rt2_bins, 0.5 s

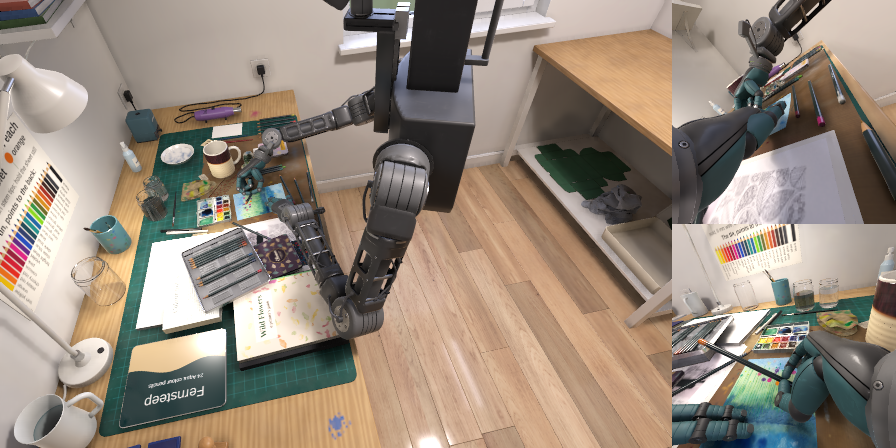R 570 -61 765, -27 66 -71, 93 37 -1, 0, tips 18 36 106, 19 53 107, 6 45 62, -10 44 56. L 425 -4 726, 19 -18 -97, -70 66 -26, 21, tips 55 -104 75, 24 -134 108, 4 -147 109, -15 -136 107. Base. Camera 23 804 1678, 18 -64 -75, -98 -22 -5

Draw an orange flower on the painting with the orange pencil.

0 127 128 128 128 128 128 255 128 128 128 128 128 128 128 128 128 128 128 128 128 128 128 128 128 128 239 128 128 128 128 128 128 128 128 128 128 128 128 128 128 128
